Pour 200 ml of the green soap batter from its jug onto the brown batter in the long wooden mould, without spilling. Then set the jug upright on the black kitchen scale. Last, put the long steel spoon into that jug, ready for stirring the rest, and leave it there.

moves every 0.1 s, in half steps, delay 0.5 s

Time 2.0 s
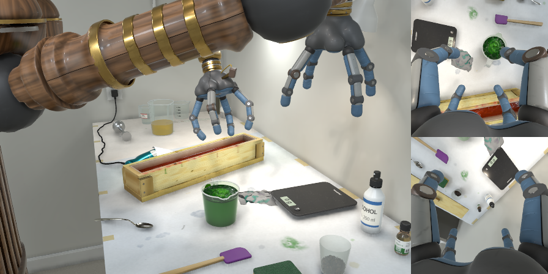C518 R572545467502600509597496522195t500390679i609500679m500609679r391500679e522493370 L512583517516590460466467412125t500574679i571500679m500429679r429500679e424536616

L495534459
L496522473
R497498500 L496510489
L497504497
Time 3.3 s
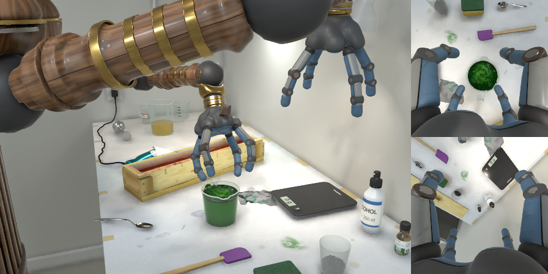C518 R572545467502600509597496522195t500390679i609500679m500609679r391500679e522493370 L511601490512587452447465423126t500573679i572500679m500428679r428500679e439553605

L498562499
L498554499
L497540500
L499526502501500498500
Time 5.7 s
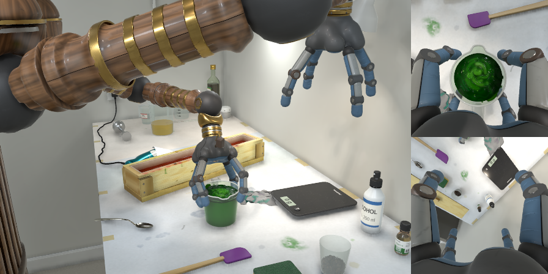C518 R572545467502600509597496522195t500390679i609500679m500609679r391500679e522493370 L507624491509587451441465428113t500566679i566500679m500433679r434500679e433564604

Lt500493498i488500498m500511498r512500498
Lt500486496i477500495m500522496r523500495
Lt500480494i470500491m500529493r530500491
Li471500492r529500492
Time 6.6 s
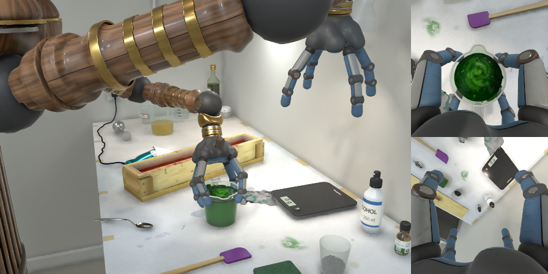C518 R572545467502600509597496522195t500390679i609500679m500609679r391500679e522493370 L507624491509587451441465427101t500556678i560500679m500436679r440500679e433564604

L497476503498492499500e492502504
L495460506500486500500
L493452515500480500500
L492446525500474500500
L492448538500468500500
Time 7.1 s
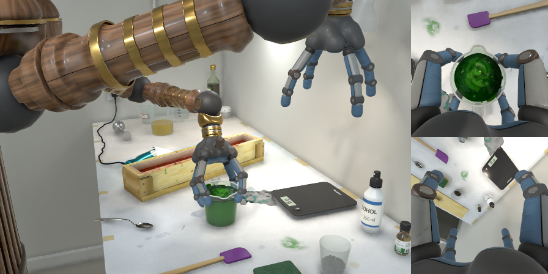C518 R572545467502600509597496522195t500390679i609500679m500609679r391500679e522493370 L507624491509587451441465427100t500555678i559499678m500436678r440500679e433564604

L490454546500466500500
L492462553500464500500t500485496i473502492r528499492
L491464558500464500500
L491466558500462500500e451496519
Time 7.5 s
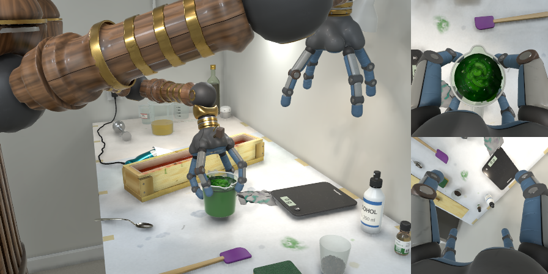C518 R572545467502600509597496522195t500390679i609500679m500609679r391500679e522493370 L507616493515587453451465420099t500555678i559499678m500436678r440500679e431562606

L490464556500462500500
L491464555500464500500
L490466556500464500500
L491470555500462500500
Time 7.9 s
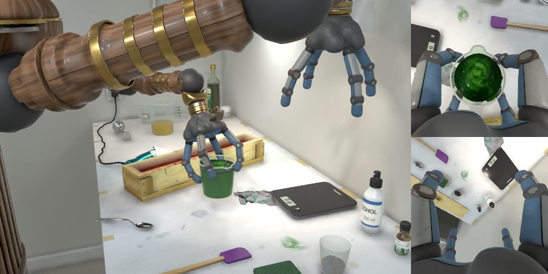C518 R572545468502600509597496522195t500390679i609500679m500609679r391500679e522493370 L506607504527587458474465410099t500555678i559499678m500436678r440500679e421559612

L492476556502462501500
L492484556503462500500
L491488558501464498500
L491492558500464500500
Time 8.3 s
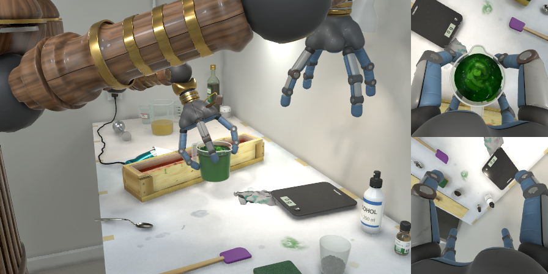C518 R572545468502600509597496522195t500390679i609500679m500609679r391500679e522493370 L505600517538586467500464407099t500555678i559499678m500436678r440500679e410557616

L491496558502462501500e476512501
L491496555502462501500i473503493r528498492e480514499
L491496555500462500500e480508499
L492496556501462498500
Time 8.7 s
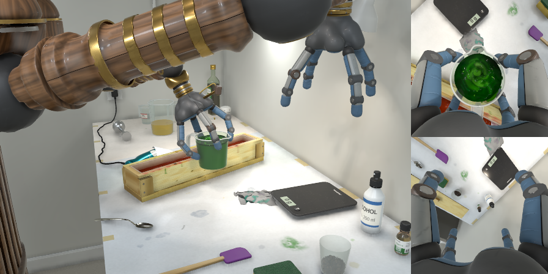C518 R572545468502600509597496522195t500390679i609500679m500609679r391500679e522493370 L503597531546587479527464410099t500555678i559499678m500436678r440500679e401555618

L491498558503462500500
L492496556502464501500
L492496556502464501500
L492496556502462501500
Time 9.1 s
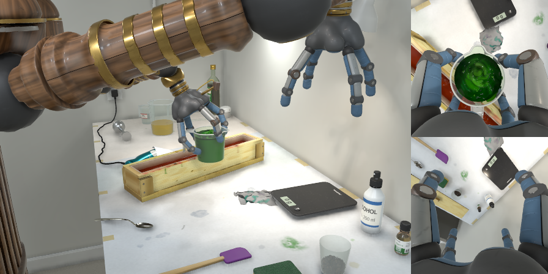C518 R572545468502600509597496522195t500390679i609500679m500609679r391500679e523493370 L502596544549587492551464422099t500555678i559499678m500436678r440499679e394558618

L492496556502462501500
L492494556502462501500
L492494556503462500500
L493496549501466498500
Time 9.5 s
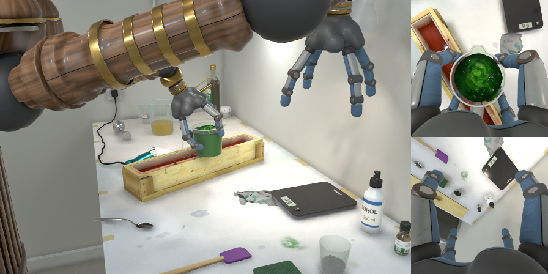C518 R572545468502600509597496522195t500390679i609500679m500609679r391500679e523493370 L501597558549587507571464439099t500555678i559499678m500436678r440499679e389559619

L495496540500472500500
L496494530502478501500
L496494517503486500500
L498494506
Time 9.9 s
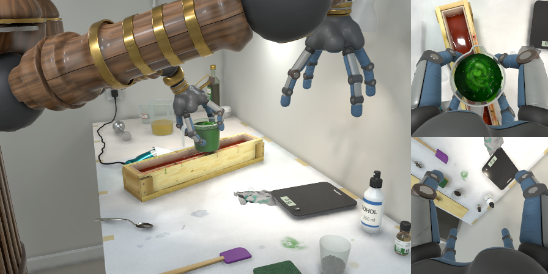C518 R572545468502600509597496522195t500390679i609500679m500609679r391500679e523493370 L499597572545587521586465462099t500555678i559499678m500436678r440499679e387559618

L497494500500498500500
hold
hold
L498494496502500501500
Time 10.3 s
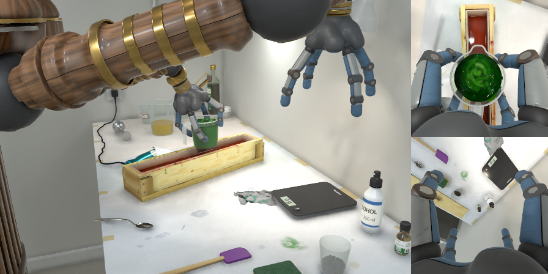C518 R572545468502600509597496522195t500390679i609500679m500609679r391500679e523493370 L498597581540587529591465480099t500555678i559499678m500436678r440499679e387560618

hold
L498492496496500505500
L497488495488500514500e525480505
L497484495484500523500e533448514
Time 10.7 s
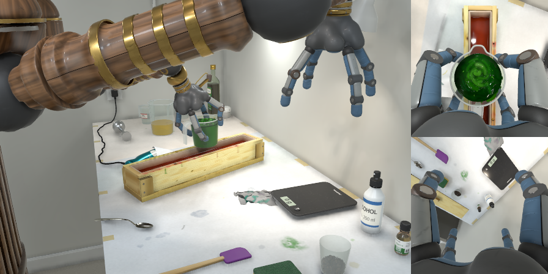C518 R572545468502600509597496522195t500390679i609500679m500609679r391500679e523493370 L498597581540587530592464481099t500555678i559499678m500436678r440499679e387560618

L498482493480500527500e542440512
L499482492479500529500t500482495i472501492m500529493r529501492e545442509
L499484494479500529500e539438509
L501484496481500526500e537450505
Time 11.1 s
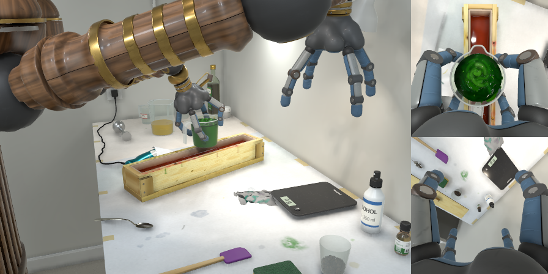C518 R572545468502600509597496522195t500390679i609500679m500609679r391500679e523493370 L498597581537589528593467482099t500555678i559499678m500436678r440499679e388559618

L501486496482500522500e537462499
L501490496486500517500e531458500
L498494499490500515500e526460500
L498494499493500512500
